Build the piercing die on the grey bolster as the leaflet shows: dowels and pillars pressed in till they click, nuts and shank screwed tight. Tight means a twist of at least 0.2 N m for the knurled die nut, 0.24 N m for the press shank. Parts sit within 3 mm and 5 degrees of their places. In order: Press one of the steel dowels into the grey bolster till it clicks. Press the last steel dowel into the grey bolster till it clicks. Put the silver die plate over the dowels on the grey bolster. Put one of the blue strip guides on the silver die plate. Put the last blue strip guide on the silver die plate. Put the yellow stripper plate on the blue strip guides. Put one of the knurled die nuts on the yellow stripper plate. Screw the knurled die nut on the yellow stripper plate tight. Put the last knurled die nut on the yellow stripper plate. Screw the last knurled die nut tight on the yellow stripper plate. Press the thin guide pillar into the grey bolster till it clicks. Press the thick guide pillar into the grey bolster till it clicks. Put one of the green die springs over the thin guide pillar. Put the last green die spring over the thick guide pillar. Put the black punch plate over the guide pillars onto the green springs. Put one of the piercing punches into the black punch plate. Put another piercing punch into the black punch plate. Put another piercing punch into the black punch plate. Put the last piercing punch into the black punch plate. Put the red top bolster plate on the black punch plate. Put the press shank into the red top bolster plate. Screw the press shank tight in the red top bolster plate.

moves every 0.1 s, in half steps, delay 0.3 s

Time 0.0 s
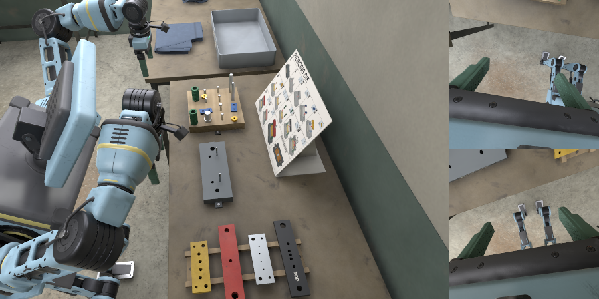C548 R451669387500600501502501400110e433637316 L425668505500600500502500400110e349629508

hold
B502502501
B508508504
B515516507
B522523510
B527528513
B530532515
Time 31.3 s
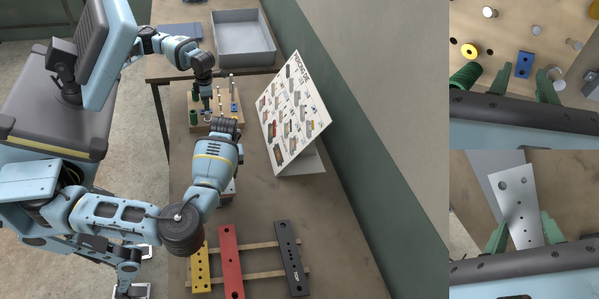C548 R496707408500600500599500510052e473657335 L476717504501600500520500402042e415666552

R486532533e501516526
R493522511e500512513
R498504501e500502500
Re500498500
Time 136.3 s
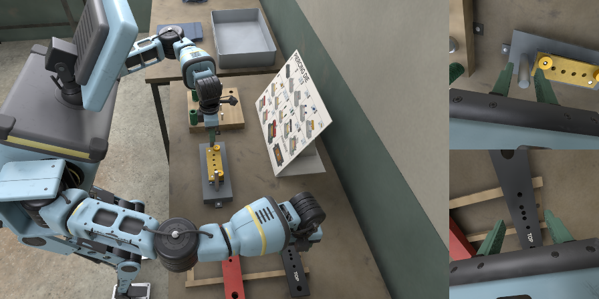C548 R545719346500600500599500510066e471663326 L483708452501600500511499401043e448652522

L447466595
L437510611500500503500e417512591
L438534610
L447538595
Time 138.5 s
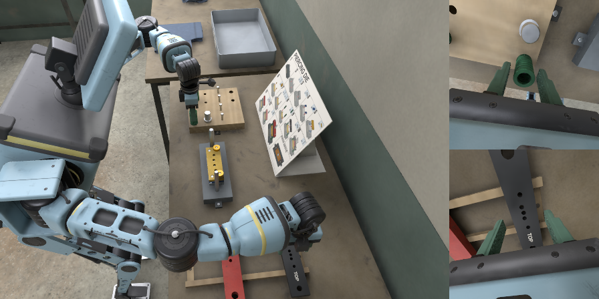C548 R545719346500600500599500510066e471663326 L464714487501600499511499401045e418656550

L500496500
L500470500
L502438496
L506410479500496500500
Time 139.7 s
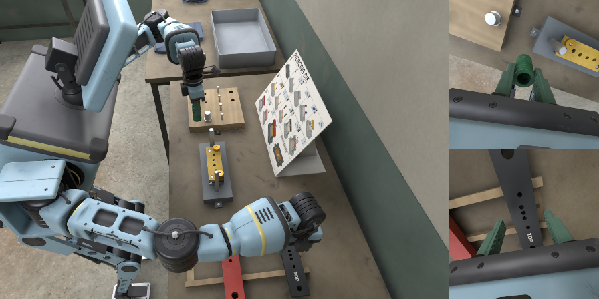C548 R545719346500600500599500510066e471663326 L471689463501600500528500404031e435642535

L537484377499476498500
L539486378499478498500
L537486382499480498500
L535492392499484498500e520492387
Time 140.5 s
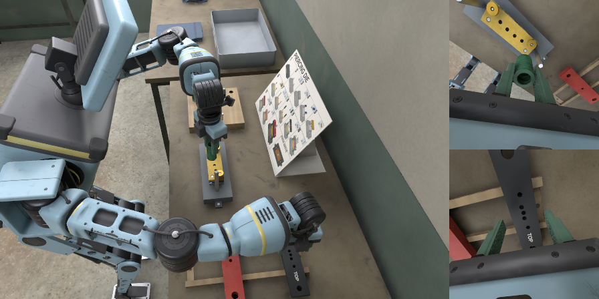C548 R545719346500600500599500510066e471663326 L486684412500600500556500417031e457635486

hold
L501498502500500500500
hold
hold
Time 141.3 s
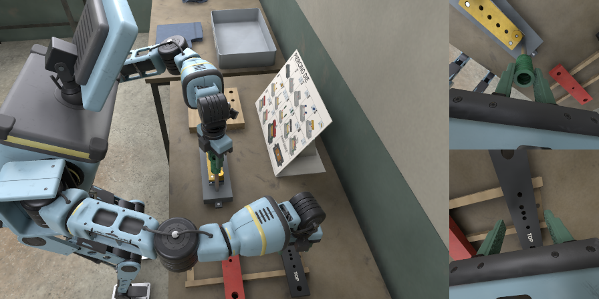C548 R545719346500600500599500510066e471663326 L488688404501600500559499419031e458637475

L500532500
L500536500
L500540500
L500542500
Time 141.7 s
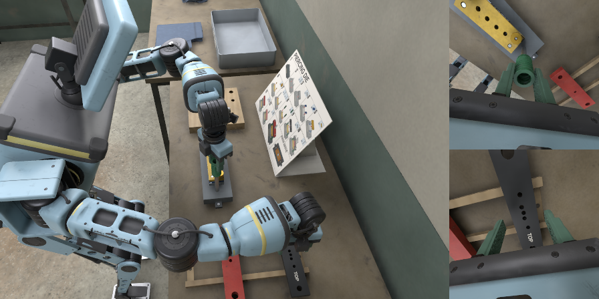C548 R545719346500600500599500510066e471663326 L489693404501600500559500419031e458639475

L501542502
L500540500e503514500
L498540501
L500540500
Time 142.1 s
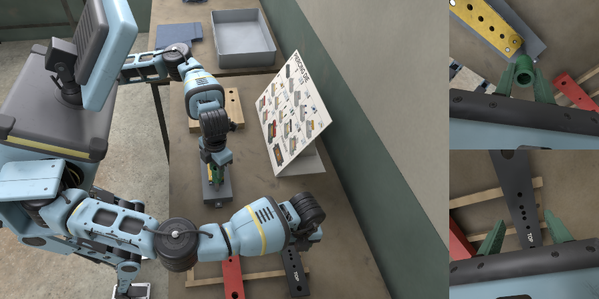C548 R545719346500600500599500510066e471663326 L489702404501600500559500419031e459644476

L500540500
L500540500
L500528500
L500518500
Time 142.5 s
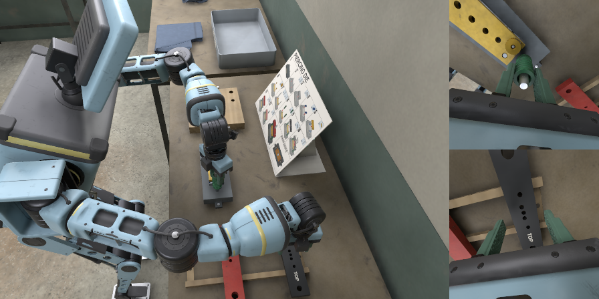C548 R545719346500600500599500510066e471663326 L489711404501600500559500419031e460648476

hold
hold
hold
L500502500500500500515
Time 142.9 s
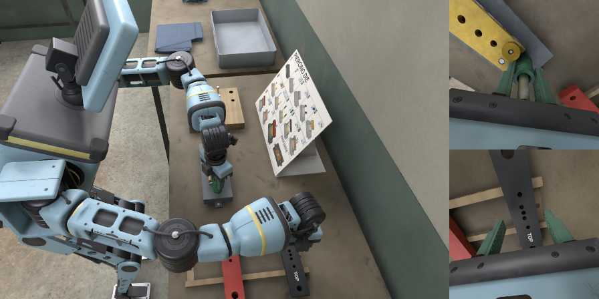C548 R545718346500600500599500510066e471663326 L489716404501600500559500419031e460652476

L500496500
L499468498
L498432501e496458498
L498402507500502500500
L496390519500504500500
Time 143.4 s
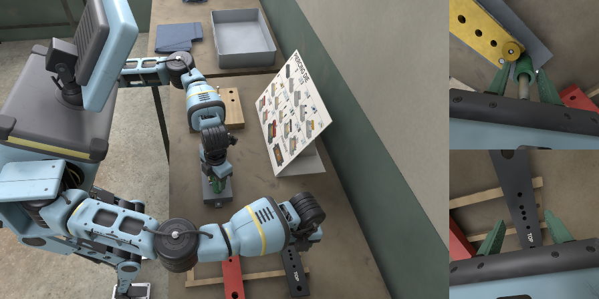C548 R545719346500600500599500510066e471663326 L489715404501600500559500419046e460652476

L488408554501508502500
L481440589501510502500e484466589
L476476614498512501500e480486613
L474500624500514500500e473500623
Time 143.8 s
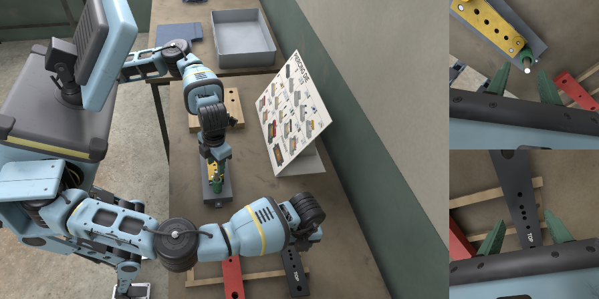C548 R545719346500600500599500510066e471663326 L488694407502600500557499418046e459642478

L472512625501516502500e466512621
L472512625501516502500e458514614
L472514625501516502500e448516612
L472516625501518502500e441520604
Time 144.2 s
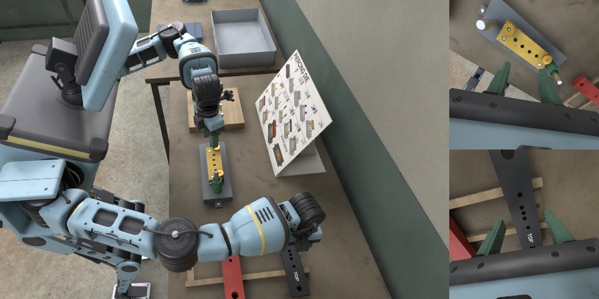C548 R545719347500600500599500510066e471663326 L483690432502600500549499413046e455638500

L472514625501518502500e433520598
L474512624500518503500e424516593
L473512623500518503500
L473510623500518500500
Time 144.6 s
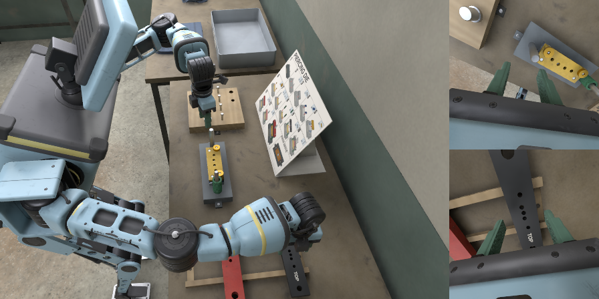C548 R545719346500600500599500510066e471663326 L477693458501600500538500407046e444641525

L471510624500516500500
L472512625500516500500
L474512624501514502500e406518550
L474512621501512502500
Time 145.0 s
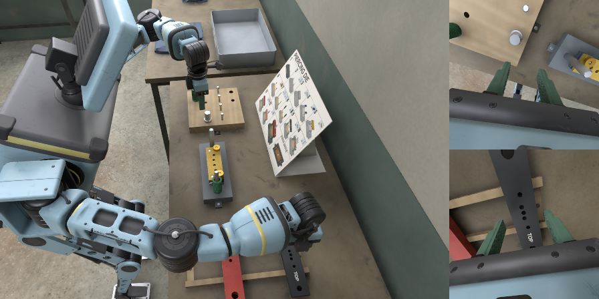C548 R545719346500600500599500510066e471663326 L472695485501600500525499403046e426646544

L477514609500510500500
L478520595500510500500
L484528568
L491532542503504500500
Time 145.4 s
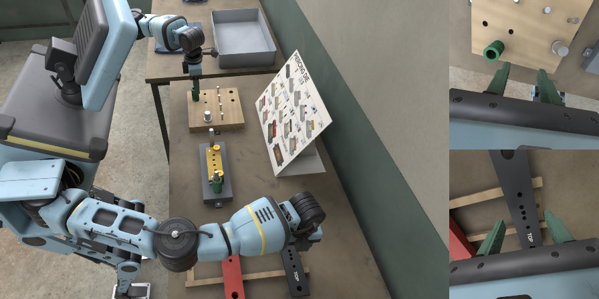C548 R545718346500600500599500510066e471663326 L467698511501600499515499401046e406651556

L497522518
L500508506
hold
hold
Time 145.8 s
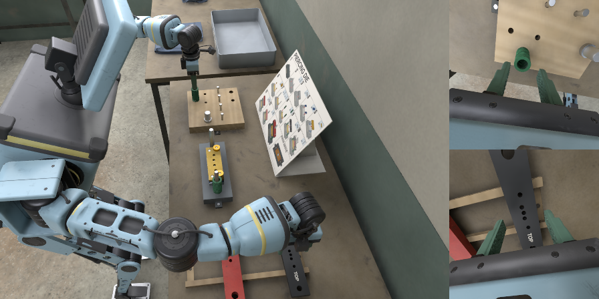C548 R545719346500600500599500510066e471663326 L464703524501600500511500401046e395655559

L500522500
L500544500
L500552500
L500544500
L500526500
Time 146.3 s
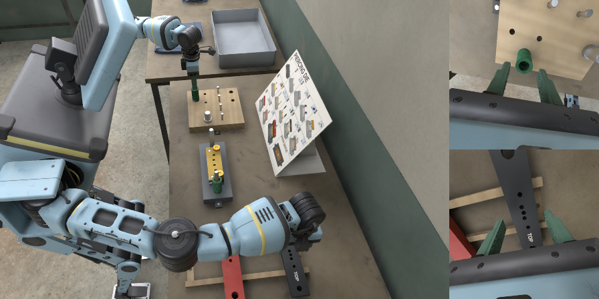C548 R545719346500600500599500510066e471663326 L464705525501600500511500401046e394656559

hold
hold
hold
L500500500500500500460
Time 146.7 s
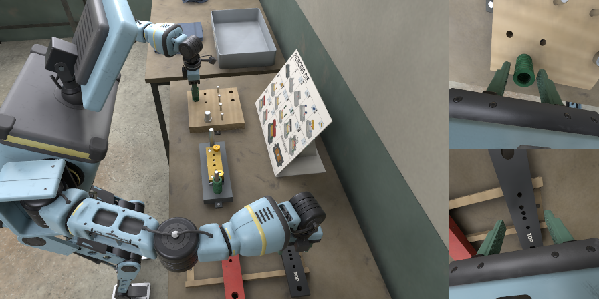C548 R545719346500600500599500510066e471663326 L464714525501600500511500401046e394658559

L500500500500500500460
L500500500500500500460
hold
L502484490500502500500
L506458476500504500500
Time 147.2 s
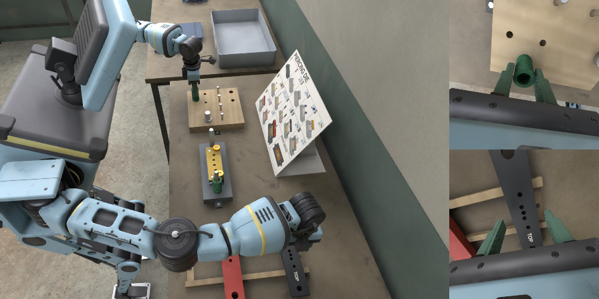C548 R545719346500600500599500510066e471663326 L464714525501600500511500401032e394658559

L516440447500510500500e538476492
L526440413500516500500e568468482
L534446388500522500500e588466468
L535454377500526500500e596468458
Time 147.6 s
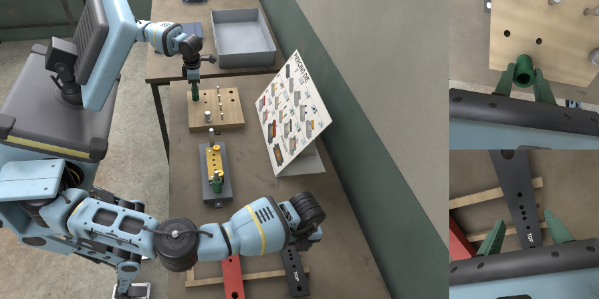C548 R545719347500600500599500510066e471663326 L464711523501600500510500400031e396657559

L536456375499530498500
L536456375499532498500
L536456375500530500500
L535458374500528500500e591464418
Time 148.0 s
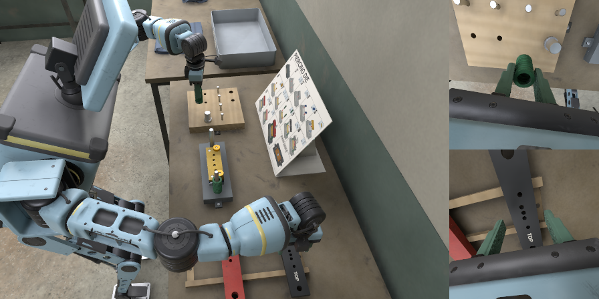C548 R545719346500600500599500510066e471663326 L470699501501600501494501400031e413650552

L534460379498526501500e580464415
L531466390497520500500e567474418
L525484411499514498500e550484432
L517506436499510498500
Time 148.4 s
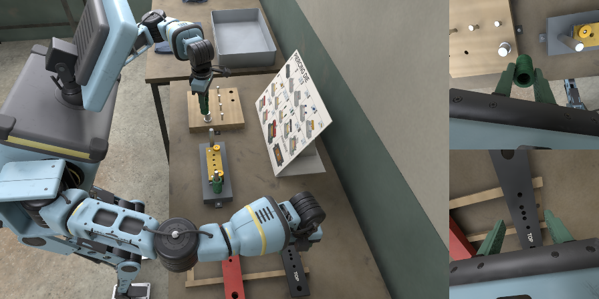C548 R545719346500600500599500510066e471663326 L478690474501600500472501404031e434644537

L510514463
L504512486500502500500
hold
hold
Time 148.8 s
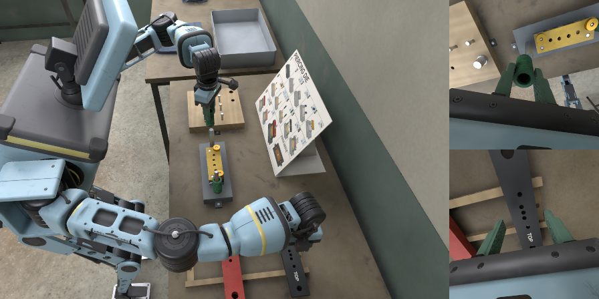C548 R545718346500600500599500510066e471663326 L483686454501600500461500408031e445640522

hold
L501506502
L500514503502500499500
L498522501
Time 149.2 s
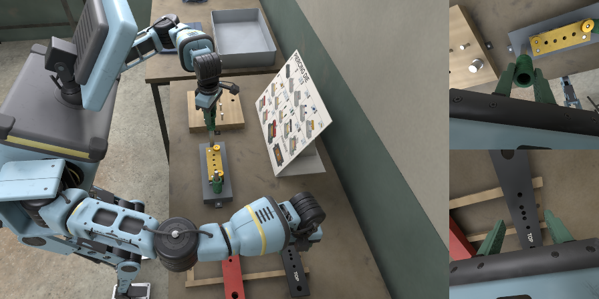C548 R545719346500600500599500510066e471663326 L483688452501600500460500409031e446640520

L499526498
L500532500
L500538500
L500540500
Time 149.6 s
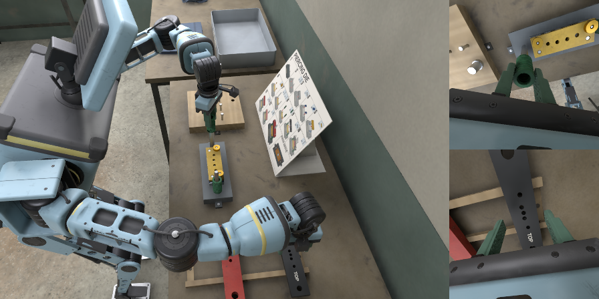C548 R545719346500600500599500510066e471663326 L483691452502600500460501408031e447642521

L500542500
L498542501
L500540500
L500540500e501514502
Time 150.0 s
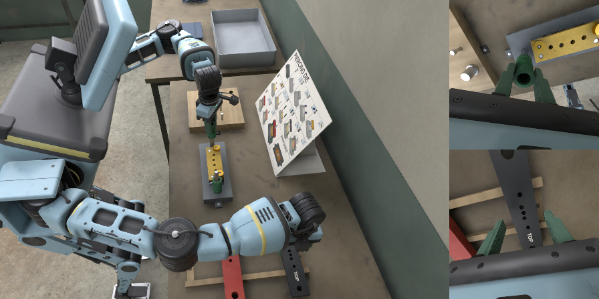C548 R545719346500600500599500510066e471663326 L483700452502600500460501409031e447646521

L500540500
L500540500
L500538500
L500528500
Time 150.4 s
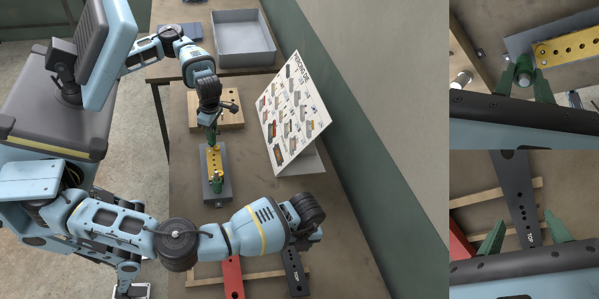C548 R545719346500600500599500510066e471663326 L483709452501600500460501409031e448650521

L500514500
L500504500
hold
hold
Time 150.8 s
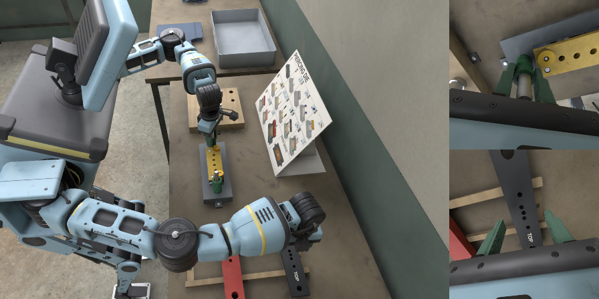C548 R545719346500600500599500510066e471663326 L483716452501600500460500409031e448654521

R500522500
R497542500
R497550500
R500542500
R500526500
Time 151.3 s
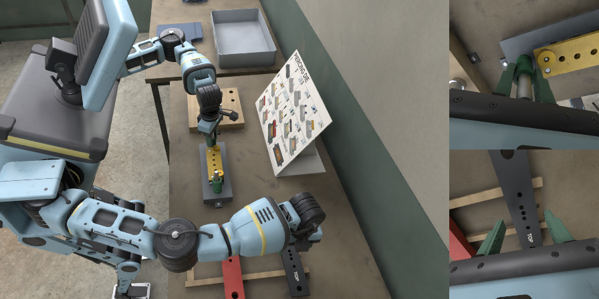C548 R545720346500600500599500510066e471664326 L483716452502600500460501409031e448655521

hold
hold
R500500500500500500460 L500502500500500500510
R500500500500500500460 L500502500500500500508
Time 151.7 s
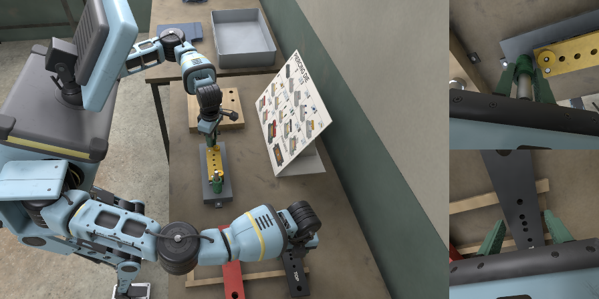C548 R545729346500600500599500510066e470668327 L483716452501600500460500409031e448655521

R500500500500500500460
R500500500500500500490
R498494501500500500490 L500494500
R494470508500500500490 L500464500
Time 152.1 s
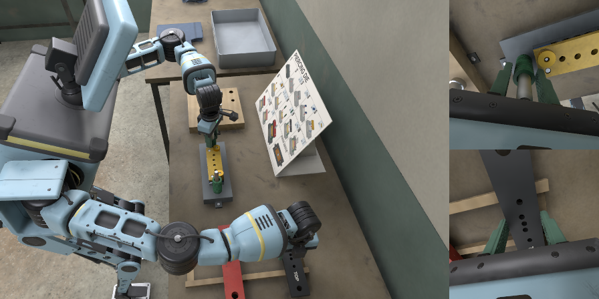C548 R545729346500600500599500510052e470668326 L483716452501600500460500409039e448655521

R487440519 L500430500500498500500
R471418546500500500500 L499398508500492500500e491444502
R450416571 L502392524500484500500
R439434586e492470481 L513430562500474500500
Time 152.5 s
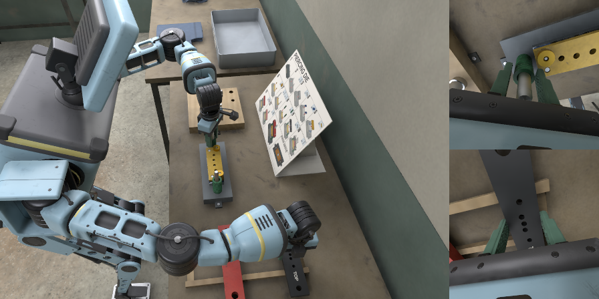C548 R544728347500600500599500510052e470668325 L484714452501600500460500409039e448654522

R436450591e495478491 L521484600498464501500
R434460595e500484503 L527526619498458501500
R432456596e505484512 L527546619500456500500
R431458595e508484522 L522552604500462500500
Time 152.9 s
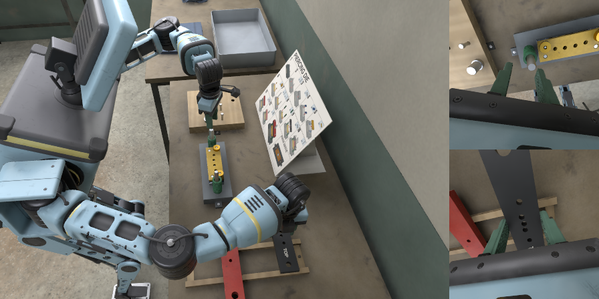C548 R535713360500600500600500510052e469661321 L485694458502600500470501405039e444644525

R432458594e509482529 L518550587500470500500
R434456595e511480538 L515546561502480499500
R432460594e512484542 L508548538503488500500
R434458595e513476552 L503528516
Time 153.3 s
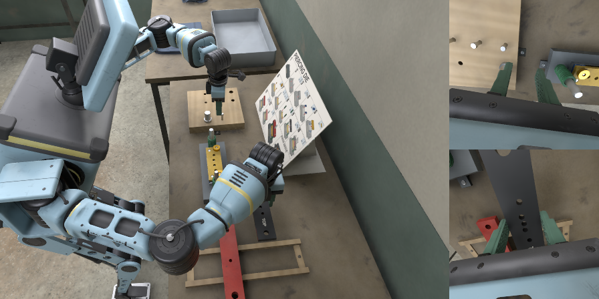C548 R521706380500600499600500510052e470659324 L491702482501600499500499400039e435649537

R432458594e511476556
R432456594e510478565
R434462592e507478567
R437470590e504482567
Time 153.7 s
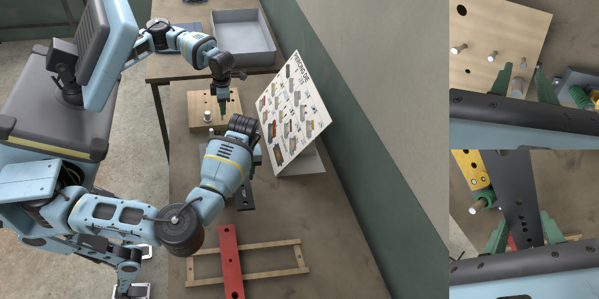C548 R507699400500600500600500510052e472655333 L493711492501600500511500401039e432653540

R442486580e502486564
R458510556e501504541
R476528531e501516520
R491524511e501514504 L500500500
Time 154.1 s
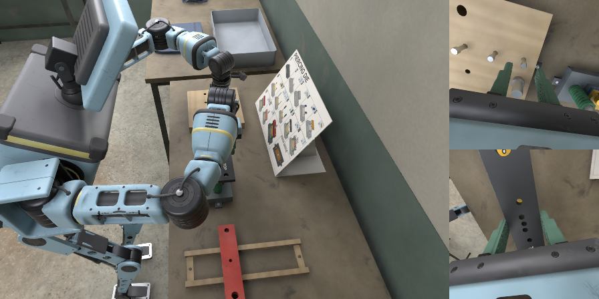C548 R494692420500600500600500510052e474651347 L493711491501600500511500401039e432653540

Re500504500
hold
hold
R498502501
